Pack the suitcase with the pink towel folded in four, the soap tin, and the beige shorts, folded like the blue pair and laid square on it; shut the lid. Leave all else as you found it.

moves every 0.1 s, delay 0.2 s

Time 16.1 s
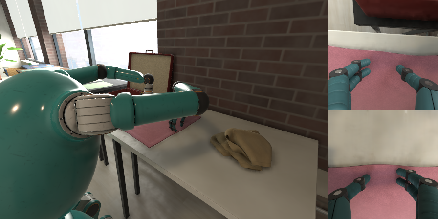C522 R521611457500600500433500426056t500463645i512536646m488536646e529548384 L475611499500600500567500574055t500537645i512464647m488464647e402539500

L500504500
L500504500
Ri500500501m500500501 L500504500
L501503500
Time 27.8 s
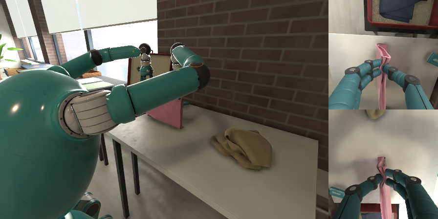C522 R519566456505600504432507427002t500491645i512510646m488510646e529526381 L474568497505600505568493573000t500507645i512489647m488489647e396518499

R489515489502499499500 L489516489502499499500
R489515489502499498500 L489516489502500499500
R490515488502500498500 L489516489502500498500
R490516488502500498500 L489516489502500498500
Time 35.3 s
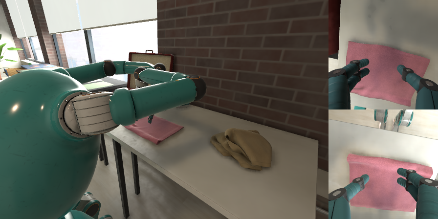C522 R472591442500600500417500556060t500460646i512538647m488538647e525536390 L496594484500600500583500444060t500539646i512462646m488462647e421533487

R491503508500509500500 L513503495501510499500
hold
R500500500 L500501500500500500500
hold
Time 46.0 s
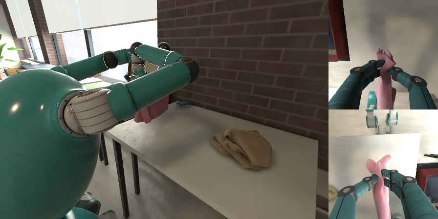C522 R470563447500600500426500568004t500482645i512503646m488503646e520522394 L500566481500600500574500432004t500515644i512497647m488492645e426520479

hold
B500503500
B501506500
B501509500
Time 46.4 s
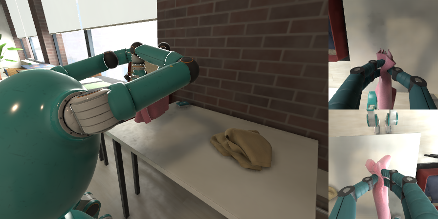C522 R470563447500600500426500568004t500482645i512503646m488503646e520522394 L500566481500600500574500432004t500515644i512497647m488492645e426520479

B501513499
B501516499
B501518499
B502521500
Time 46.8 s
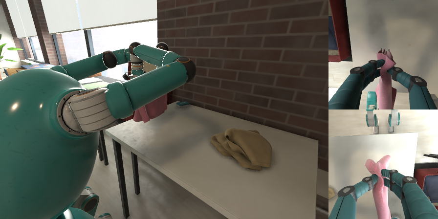C522 R466563450500600500426500568004t500482645i512503646m488503646e516522398 L496566484500600500573500432004t500515644i512497647m488492645e422520483

B502524500
B502527499
B502529499
B503531499
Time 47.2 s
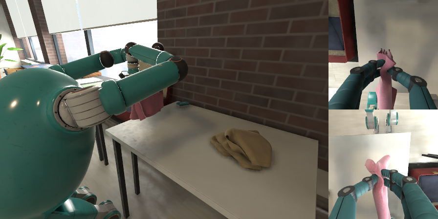C522 R459563458500600500427500568004t500482645i512503646m488503646e509522405 L489566492500600500573500432004t500515644i512497647m488492645e415520491

B503532499
B503534499
B503536499
B503537499
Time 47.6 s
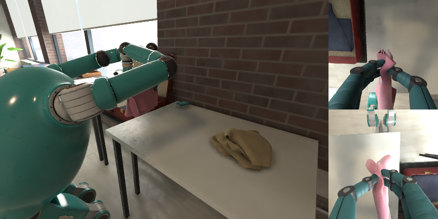C522 R450563468500600500427500568004t500482645i512503646m488503646e499522415 L480566502500600500573500432004t500515644i512497647m488492645e406520501

B503538499
B503538499
B503539498
B503539498
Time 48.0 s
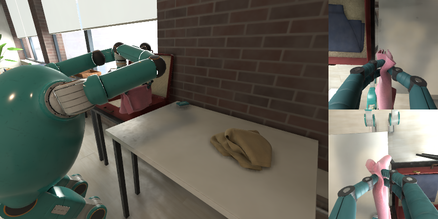C522 R439563480500600500427500568004t500482645i512503646m488503646e488522427 L468566514500600500573500432004t500515644i512497647m488492645e395520513

B504539499
B504538499
B503537499
B503536499
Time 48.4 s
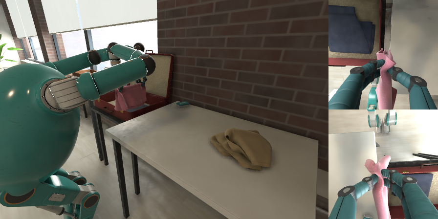C522 R427563492500600500427500569004t500482645i512503646m488503646e477522439 L457566526500600500573500431004t500515644i512497647m488492645e384520526

B503535499
B503534499
B502532499
B502530499
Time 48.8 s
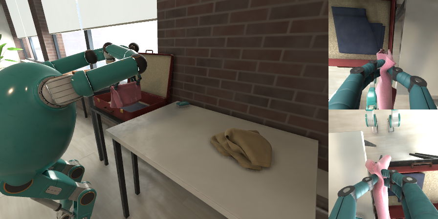C522 R417563504500600500427500569004t500482645i512503646m488503646e466522450 L447566537500600500572500431004t500515644i512497647m488492645e373520537

B502527499
B502525499
B502523499
B502520500
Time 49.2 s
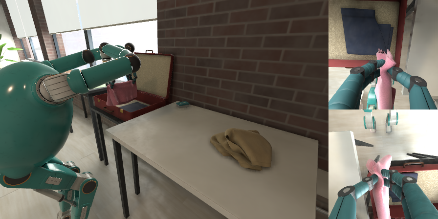C522 R409563512500600500428500569004t500482645i512503646m488503646e458522459 L439566546500600500572500431004t500515644i512497647m488492645e365520546

B502517500
B501513500
B501510499
B500507499
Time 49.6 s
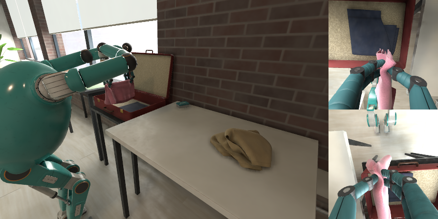C522 R404563518500600500428500569004t500482645i512503646m488503646e453522464 L434566552500600500572500431004t500515644i512497647m488492645e360520551

B500505500
hold
B502503500
B505508500
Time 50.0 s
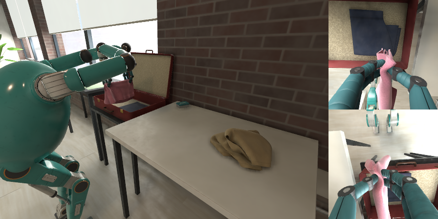C522 R402563520500600500428500569004t500482645i512503646m488503646e451522466 L432566553500600500572500431004t500515644i512497647m488492645e359520553

B508513500
B510518500
B512522500
B514525500
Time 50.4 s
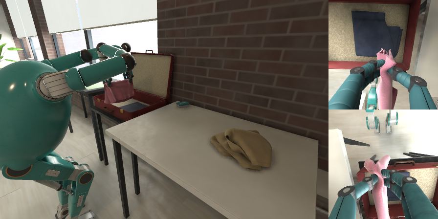C522 R401563525500600500428500569004t500482645i512503646m488503646e449522471 L431566559500600500572500431004t500515644i512497647m488492645e357520559

B516528500
B518531500
B519534500
B520536500
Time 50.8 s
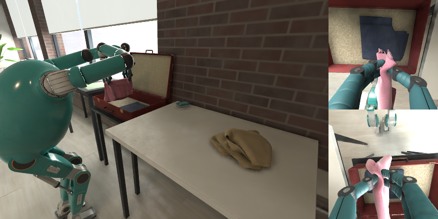C522 R396563538500600500428500569004t500482645i512503646m488503646e445522485 L427566572500600500572500431004t500515644i512497647m488492645e353520572

B521536500
B521536500
B521537500
B521536500
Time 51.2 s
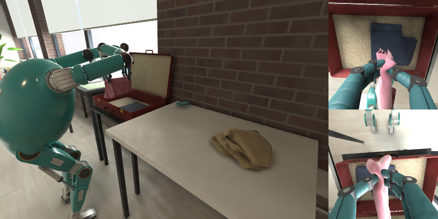C522 R391563556500600500428500569004t500482645i512503646m488503646e440522502 L421566589500600500572500431004t500515644i512497647m488492645e347520590

B520535500
B518533501
B517530500
B516527500
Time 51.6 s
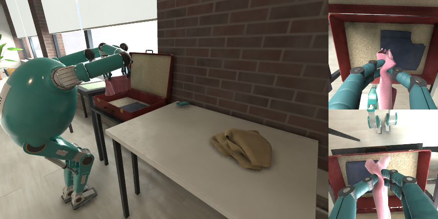C522 R385563573500600500428500569004t500482645i512503646m488503646e434522519 L416566607500600500572500431004t500515644i512497647m488492645e342520606

B514524500
B511521500
B509516500
B507512500
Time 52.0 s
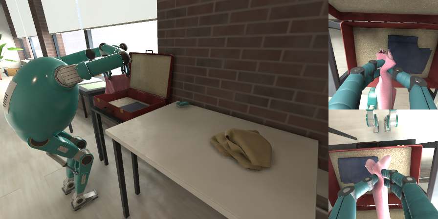C522 R382564585500600500428500569004t500482645i512503646m488503646e430522531 L412566619500600500572500431004t500515644i512497647m488492645e338520618

B504507500
hold
hold
hold
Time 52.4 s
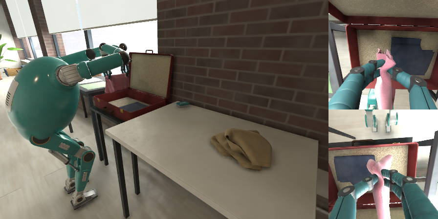C522 R380564589500600500428500569004t500482645i512503646m488503646e429522535 L411566623500600500572500431004t500515644i512497647m488492645e337520622

hold
hold
hold
hold
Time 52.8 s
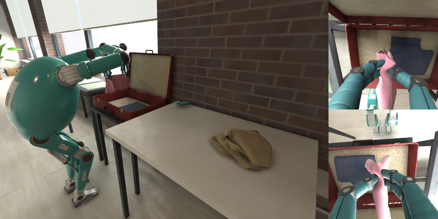C522 R380563589500600500428500569004t500482645i512503646m488503646e429522535 L411566622500600500572500431004t500515644i512497647m488492645e337520622

hold
hold
hold
hold
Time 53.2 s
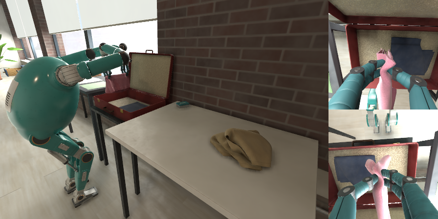C522 R380563589500600500428500569004t500482645i512503646m488503646e429522535 L411566622500600500572500431004t500515644i512497647m488492645e337520622

hold
hold
hold
hold
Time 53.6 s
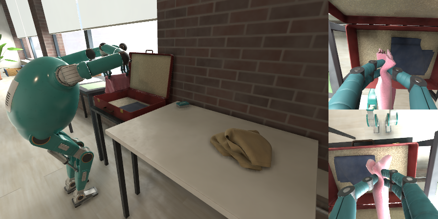C522 R380563589500600500428500569004t500482645i512503646m488503646e429522535 L411566622500600500572500431004t500515644i512497647m488492645e337520622

hold
hold
hold
hold
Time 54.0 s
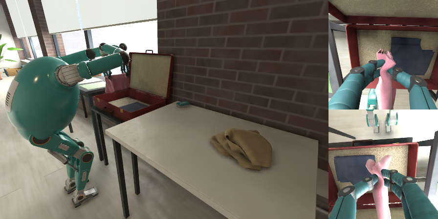C522 R380563589500600500428500569004t500482645i512503646m488503646e429522535 L411566622500600500572500431004t500515644i512497647m488492645e337520622

hold
hold
hold
hold
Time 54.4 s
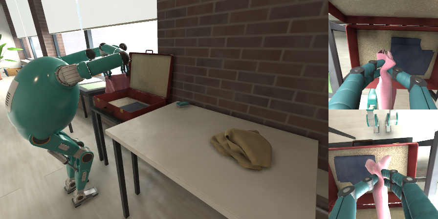C522 R380563589500600500428500569004t500482645i512503646m488503646e429522535 L411566622500600500572500431004t500515644i512497647m488492645e337520622

hold
hold
hold
hold
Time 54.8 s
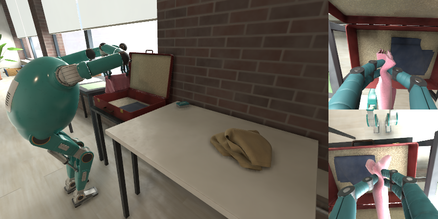C522 R380563589500600500428500569004t500482645i512503646m488503646e429522535 L411566622500600500572500431004t500515644i512497647m488492645e337520622

hold
hold
hold
hold
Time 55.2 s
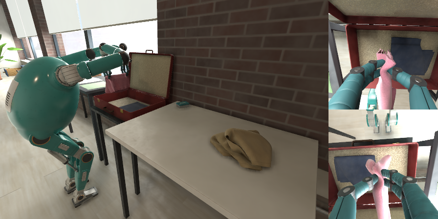C522 R380563589500600500428500569004t500482645i512503646m488503646e429522535 L411566622500600500572500431004t500515644i512497647m488492645e337520622

hold
hold
R500508499499500499500 L501508499499500499500
R501517498498500497500 L501517498498500497500
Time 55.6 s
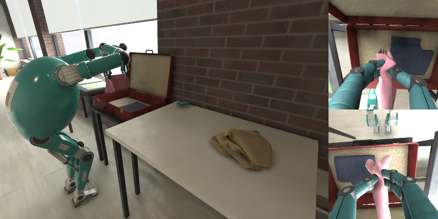C522 R380563589500600500428500569004t500482645i512503646m488503646e429522535 L411566622500600500572500431004t500515644i512497647m488492645e337520622

R501520499497500497500 L501520499497499497500
R500520499497499497500 L500519499497499497500
R500520498497499497500 L500519499497500497500
R499519498497500497500 L500519499497500497500
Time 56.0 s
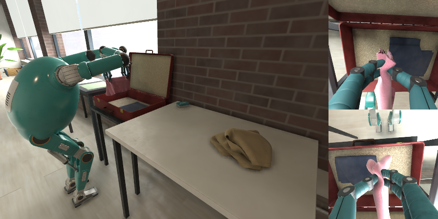C522 R381571588504600496427506569004t500482645i512502646m488503646e429525537 L411574621504600496573494431004t500515644i512497647m488492645e335524626

R499519499497500497500 L500519499497499497500
R499520499498500497500 L500520500497499497500
R499520499498500497500 L500520500497500497500
R499519500497499497500 L499520500497500497500
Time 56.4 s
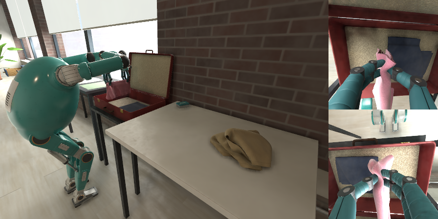C522 R381580587509599492428512568004t500482645i512502645m488503646e428529539 L411582621509599492573488432004t500515644i512497647m488492645e332529630

R499520500 L498520500498500497500
R498520500498500498500 L498520500498500498500
R497520500 L498520501498500498500
R497519501499500498500e496507506 L498519501498500498500
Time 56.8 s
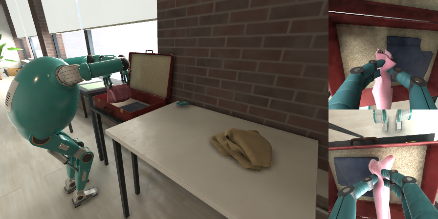C522 R380589587512599488428517567004t500482645i512502645m488503646e426534542 L411591620512599489572483433004t500515644i512497647m488492645e329535633

R496518501499500498500e495505506 L496518502
R494516502499500499500 L495517503499500499500
R491514505 L492514506
R488513508 L488514509
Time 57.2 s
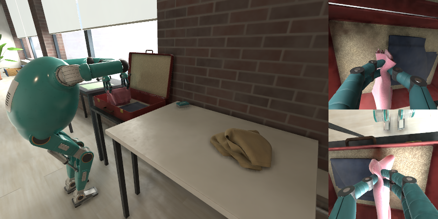C522 R379597588515598487428520567004t500482645i512502645m488503646e424537545 L409599621515598487572480433004t500515644i512497646m488492645e326539635

R487512510 L487511511
R486513510 L487512510
R487513509501500501500 L488513509501500501500
R488513508502500502500 L489513509502500502500
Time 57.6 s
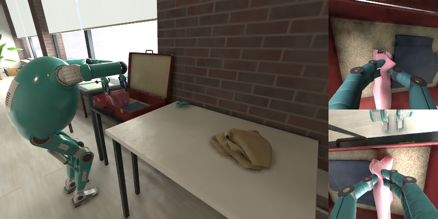C522 R373603592514598486428520567004t500482645i512502645m488503646e419541550 L404605625515598486572480433003t500515644i512497646m488492645e321542639

R489513508503500503500 L490514509502500503500
R489514508503500503500 L490514508502500503500
R490514507502500503500 L490514508503499503500
R489514507502500503500 L490514508503499502500
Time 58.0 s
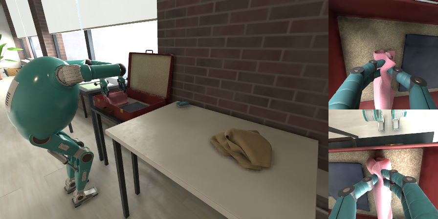C522 R369609596511599490428515567004t500482645i512502645m488503646e417545552 L399611629511599489572485432003t500515644i512497647m488492645e318544641

R490515507503500503500 L491515508503500503500
R490516507504500503500 L491516508503500504500
R491516506504500504500 L492516507503500504500
R491516506504500504500 L492515507504500503500
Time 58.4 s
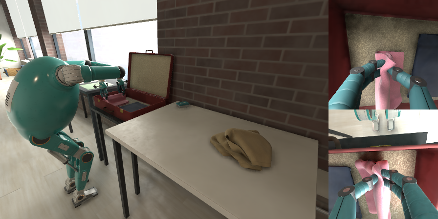C522 R364615599507600494427509568004t500482645i512502645m488503646e415550553 L394618632506600494573491432003t500515644i512497647m488492645e317547641

R492516506504500504500 L492516507504500503500
R492515505503500504500 L493515507503500504500
R495510503 L497510504
R498503501501500501500 L499503501501500501500
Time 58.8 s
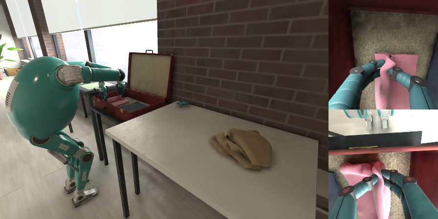C522 R361622602501600499427501568004t500482644i512502645m488503646e414555553 L391625635501600499573499432003t500515644i512497647m488492645e317549641

Rt500520491
hold
L501500501
R499502501501500502500 L500501502502500501500
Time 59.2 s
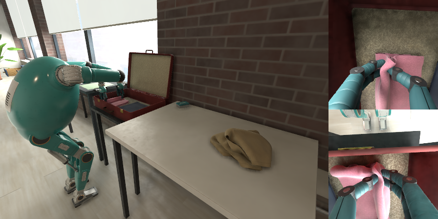C522 R360623602500600500427500568004t500482644i512502646m488503646e414556553 L390626635500600500573500432003t500515644i512497647m488492645e318549641

R497503502503500503500e504501497 L498501503503499503500
R496503502504500504500 L498502503503499503500
R496502502504500504500 L498502503504500503500
R496502502503500504500 L497502504504500504500
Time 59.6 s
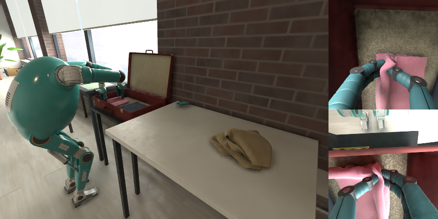C522 R359624603497600504427495568004t500482644i512502646m488503647e415557552 L389626637497600503573504432003t500515644i512497647m488492645e319549640

R496502503503500504500 L497502504504500504500
R496503503503500504500 L498503503504500503500
R496503502504500504500 L498502503503500503500
R497502501 L498501503502499503500
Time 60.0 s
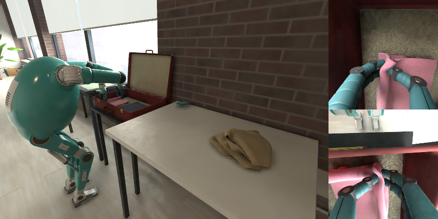C522 R358625605491599508427488568004t500482644i512503646m488503647e417559550 L388627638492599509573512432003t500515644i512497647m488492645e321549639

hold
hold
hold
hold
Rt500514494i500493495m500491494 Lt500487494i500510494m500507496
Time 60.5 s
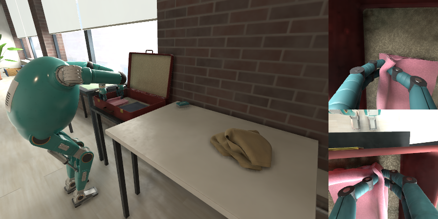C522 R357625605489599510428485567004t500482644i512503646m488503647e417560549 L387628639489599510573515433003t500514644i512496647m488492645e322549638

Rt500501499i500509500m500508499 Lt500501500i500492499m500493500
Rt500491501i500521501m500520500 Lt500512502i500480500m500483501
Rt500489502i500523501m500522500 Lt500514502m500482501
Rt500487502i500520500m500521500 Lt500515502i500480500m500484501
Rt500490501i500510500m500510500 Lt500507500i500490500m500493500
Ri500503500m500503500 Lt500502500i500495500m500498500
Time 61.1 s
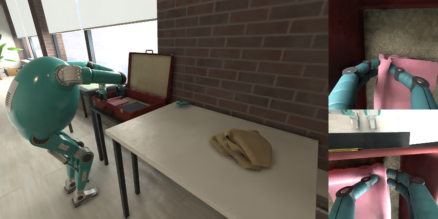C522 R357625605489599510427485567029t500475645i512522647m488521647e417560549 L387628639489599511573515433029t500525645i512480647m488476647e322549638

Ri500499500 Lm500501500
hold
R500499500t500499500 L500499500
R499490501t500500501 L499490500
R499478501t500501500 L499478500500501500500
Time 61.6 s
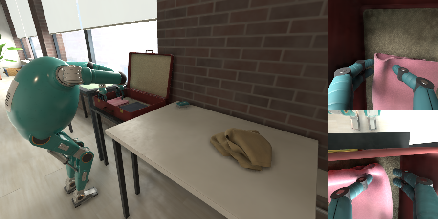C522 R357625605489599510427485567042t500468645i512527647m488527646e417560549 L387628639489599510573515433039t500528645i512473647m488472647e322549638

R499472501499500500500t500502500 L498472500499501499500
R500472500498501499500t500503500 L498472500
R501472499497501497500t500503500 L499472499498500498500
R503471498497500496500 L501472497496500497500
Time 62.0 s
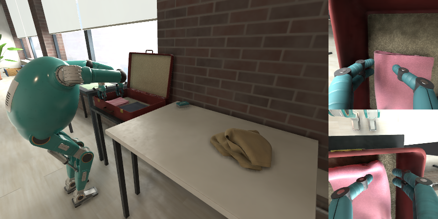C522 R356616605489599510428486567041t500469646i512527647m488527647e417554550 L387618639490599510572514432039t500528646i512473647m488473647e320543640

R505472497496499496500e497477505 L500471497496500496500
R506472495496500496500e499477503 L500472495496500496500
R507473494496500496500e499479502 L500473495496500496500e491485504
R508475493496500496500 L500475494496500496500
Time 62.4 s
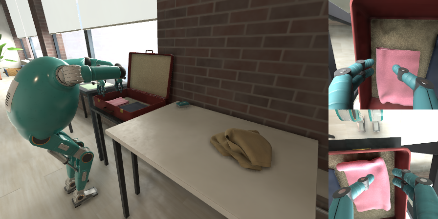C522 R358603604495600505427493568038t500472646i512527647m488527647e417544552 L387606638495600505573507432039t500528646i512473647m488473647e315537642

R509477493497500497500 L499476495
R510479491 L499479494498500499500
R512480489 L499480493
R513481487 L498481493
